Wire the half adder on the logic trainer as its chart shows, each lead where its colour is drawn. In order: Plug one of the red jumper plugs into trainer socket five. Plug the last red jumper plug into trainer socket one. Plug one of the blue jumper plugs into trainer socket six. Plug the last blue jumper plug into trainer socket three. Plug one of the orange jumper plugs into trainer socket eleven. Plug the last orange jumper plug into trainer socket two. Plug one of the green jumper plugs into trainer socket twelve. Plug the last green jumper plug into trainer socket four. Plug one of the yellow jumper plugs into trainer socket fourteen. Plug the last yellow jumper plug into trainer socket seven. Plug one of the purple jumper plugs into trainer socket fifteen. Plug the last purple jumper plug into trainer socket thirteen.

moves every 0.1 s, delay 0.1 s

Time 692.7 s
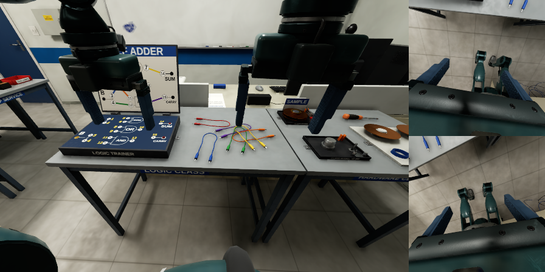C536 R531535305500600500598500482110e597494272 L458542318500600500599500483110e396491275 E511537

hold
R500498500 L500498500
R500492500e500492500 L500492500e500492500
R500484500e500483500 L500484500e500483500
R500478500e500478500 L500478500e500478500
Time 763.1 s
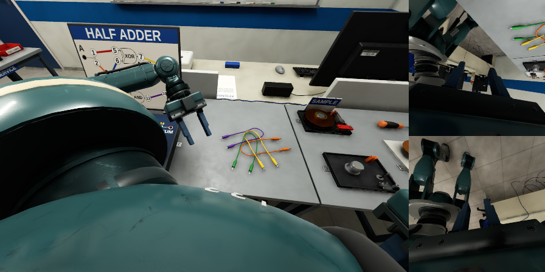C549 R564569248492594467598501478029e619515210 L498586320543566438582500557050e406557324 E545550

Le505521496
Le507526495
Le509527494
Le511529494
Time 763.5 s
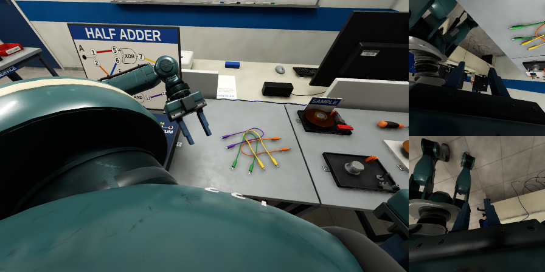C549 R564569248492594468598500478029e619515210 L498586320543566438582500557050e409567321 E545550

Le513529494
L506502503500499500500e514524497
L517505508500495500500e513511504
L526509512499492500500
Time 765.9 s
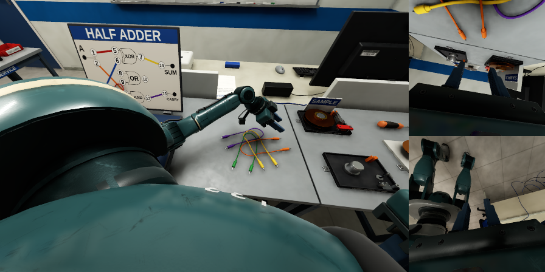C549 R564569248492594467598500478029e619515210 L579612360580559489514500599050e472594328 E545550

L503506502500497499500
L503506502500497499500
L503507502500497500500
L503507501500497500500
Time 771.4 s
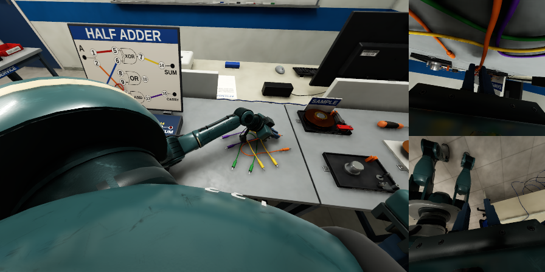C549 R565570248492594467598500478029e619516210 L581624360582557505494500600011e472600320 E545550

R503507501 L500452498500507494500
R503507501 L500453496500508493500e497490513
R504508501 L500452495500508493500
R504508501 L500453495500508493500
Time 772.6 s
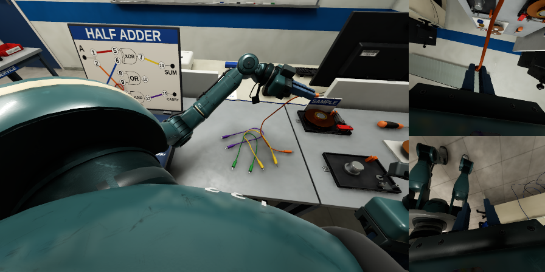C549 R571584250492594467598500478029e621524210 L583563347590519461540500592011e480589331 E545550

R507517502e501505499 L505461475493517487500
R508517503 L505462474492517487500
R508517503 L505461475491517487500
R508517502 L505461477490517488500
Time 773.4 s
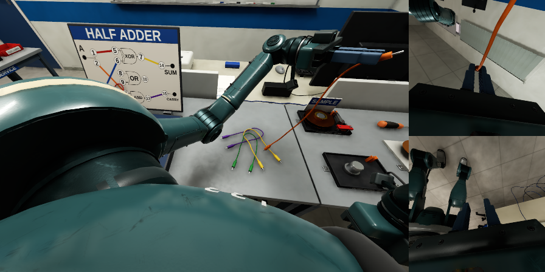C549 R577598253492594467598500478029e622531210 L588529328562477425577500564011e503579328 E545550

R502503501 L500488496
R501501500
L500500500500500500500
hold
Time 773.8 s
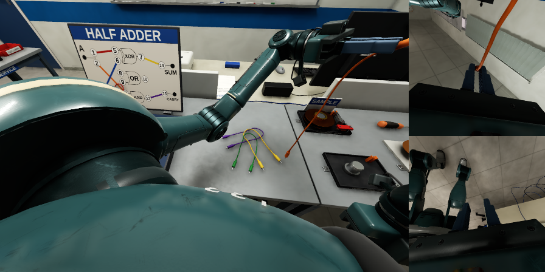C549 R577598253492594467598500478029e622531209 L588526327560474424579500562011e505577328 E545550

hold
hold
hold
R499500500
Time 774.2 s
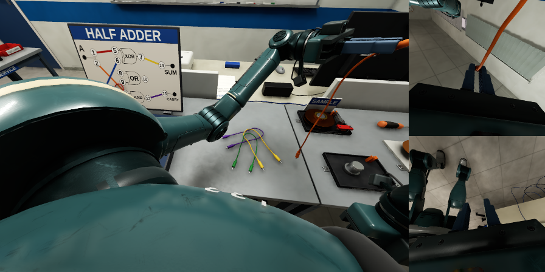C549 R577598253492594467598500478029e622531209 L588526327560474424579500562011e505577328 E545550

hold
R499499500
hold
hold
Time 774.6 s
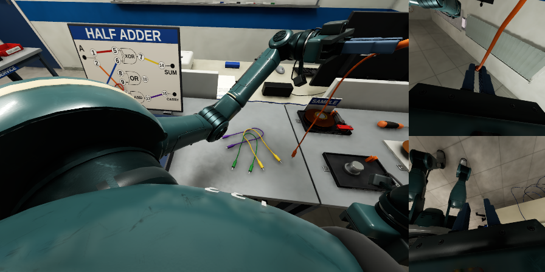C549 R577598253492594467598500478029e622531209 L588526327560474424579500562011e505577328 E545550

hold
hold
hold
hold
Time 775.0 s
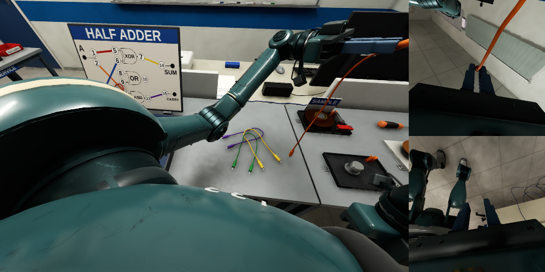C549 R577598253492594467598500478029e622531209 L588526327560474424579500562011e505577328 E545550

hold
hold
hold
hold
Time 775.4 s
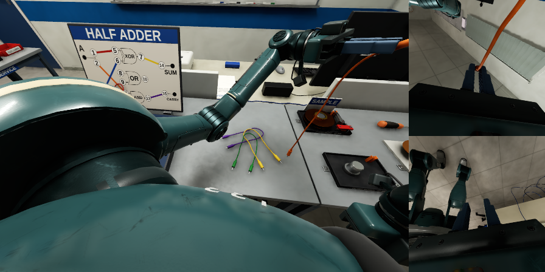C549 R577598253492594467598500478029e622531209 L588526327560474424579500562011e505577328 E545550

hold
hold
hold
hold
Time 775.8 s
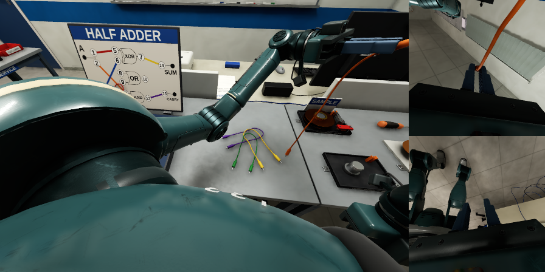C549 R577598253492594467598500478029e622531209 L588526327560474424579500562011e505577328 E545550

hold
hold
hold
hold
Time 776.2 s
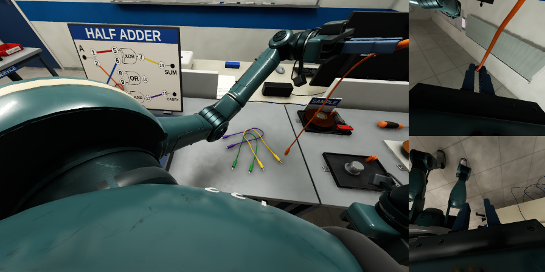C549 R577598253492594467598500478029e622531209 L588526327560474424579500562011e505577328 E545550

hold
hold
hold
hold
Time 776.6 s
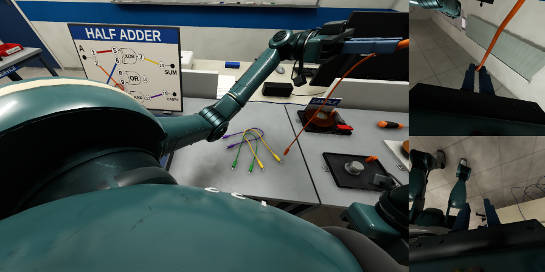C549 R577598253492594467598500478029e622531209 L588526327560474424579500562011e505577328 E545550

hold
hold
hold
hold
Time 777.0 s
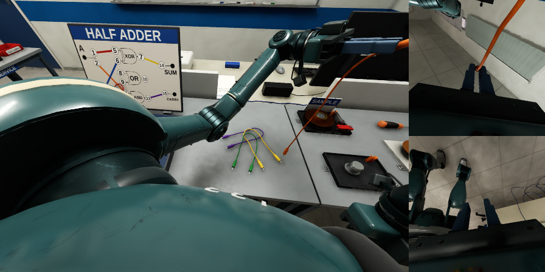C549 R577598253492594467598500478029e622531209 L588526327560474424579500562011e505577328 E545550

hold
hold
hold
B500501502
B499503508
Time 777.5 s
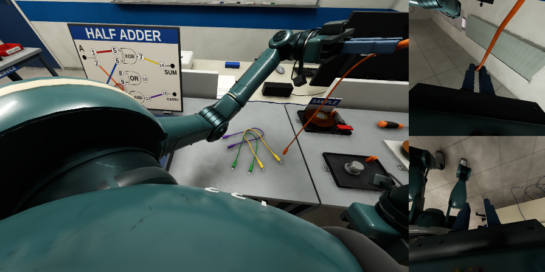C549 R577598253492594467598500478029e622531210 L588526327560475424579500562011e505577328 E545550

B498506518
B498510529
B497513540
B496516548
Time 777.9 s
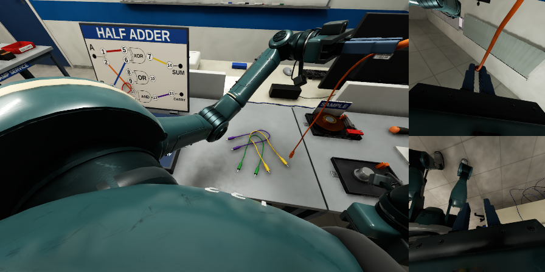C549 R577598253492594467598500478029e622531209 L588526327560475424579500562011e505577328 E545550

B495519555
B494521563
B493523569
B493525573
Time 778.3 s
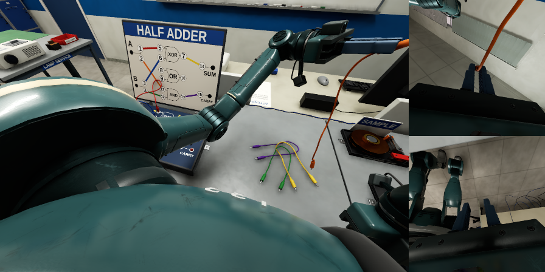C549 R577598253492594467598500478029e621531214 L588526327560475424579500562011e501577329 E545550

B493526576
B492526579
B492526580
B492526578
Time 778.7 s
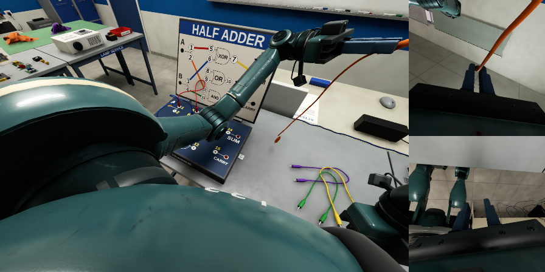C550 R577598252492594467598500478029e621531214 L588526327560474424579500562011e501577328 E545550

B493525576
B493524573
B494523567
B494521562
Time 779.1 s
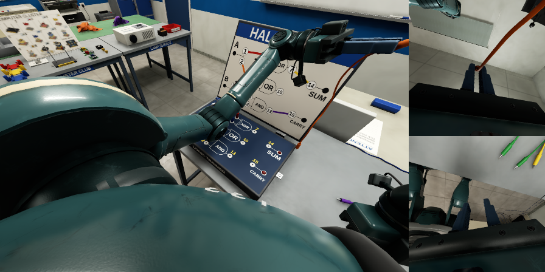C549 R577598253492594467598500478029e622531209 L588526327560474424579500562011e505577328 E545550

B495518555
B496516547
B497513538
B498509528
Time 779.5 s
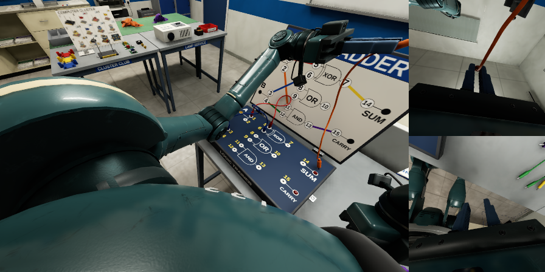C549 R577598253492594467598500478029e622531211 L588526327560475424579500562011e503577328 E545550

B499506517
B499503507
hold
hold
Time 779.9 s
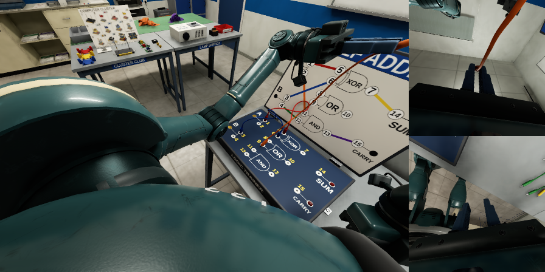C549 R577598252492594467598500478029e622531209 L588526327560474424579500562011e505577327 E545550

hold
hold
hold
hold
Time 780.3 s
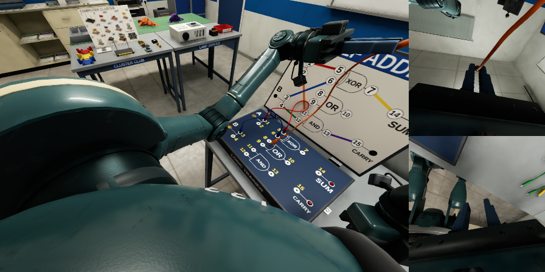C549 R577598253492594467598500478029e622531209 L588526327560474424579500562011e505577328 E545550

hold
hold
E489500
E465500
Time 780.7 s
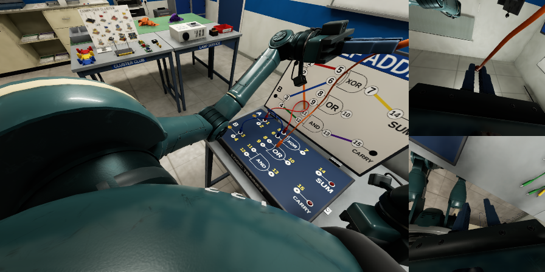C549 R577598253492594467598500478029e622531210 L588526327560474424579500562011e505577328 E545550

E433500
E401500
E376500
E363500
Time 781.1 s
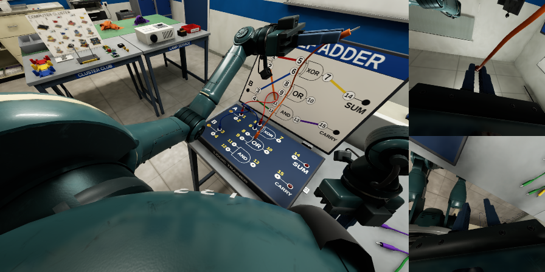C549 R564598279505594467599500515029e622531255 L547526352583474451551500586011e470577323 E523550

E364500
E379500
E407500
E443500
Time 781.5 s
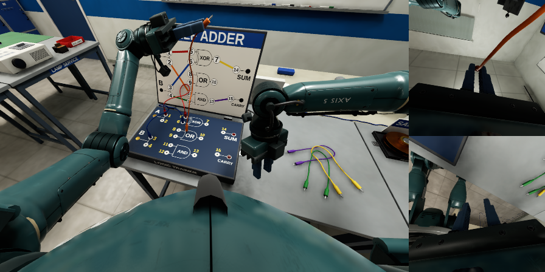C549 R531598305521594474577500564029e592531314 L478526359597474501499500600011e428577293 E492550

hold
hold
hold
hold
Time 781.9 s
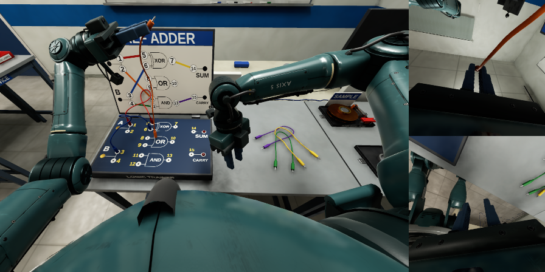C549 R524598307524594476570500571029e584531323 L466526356596474510489500599011e422577286 E487550

hold
hold
L507499501500499504500
L515499502499497509500
L522498504498496513500
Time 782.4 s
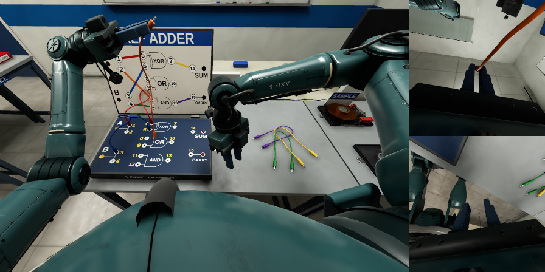C549 R524598307524594476570500571029e584531323 L469525356597481513487500599011e422576286 E487550

L525498505498495515500
L527498505498495516500
L527499504497495516500
L528499504496495516500
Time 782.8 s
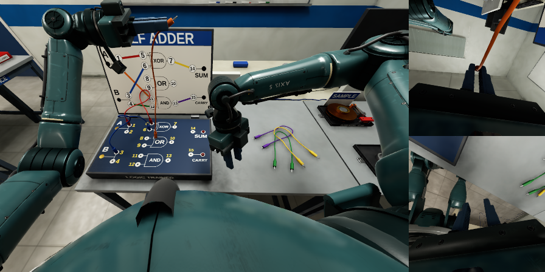C549 R524598307524594476570500571029e584531323 L481525359598505520480500598011e420569290 E487550

L529499504497495517500
L529500505497495517500
L527500505496495516500
L527501505495495516500
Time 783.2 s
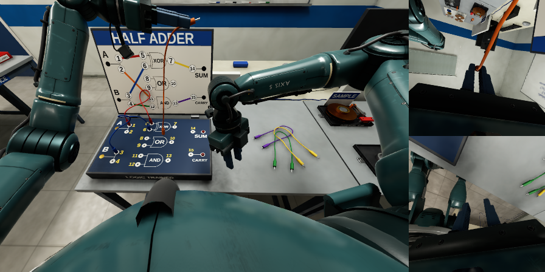C549 R524598307524594476570500571029e584531323 L494525361591533526472500596011e422558295 E487550

L526501505495495515500
L521500504497496512500
L514500502498497508500
L507500501
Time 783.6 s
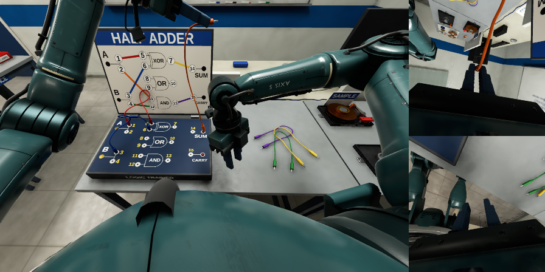C549 R524598307524594476570500571029e584531323 L502525363583548529467500595011e427548298 E487550

hold
L500500500500500500500
hold
hold
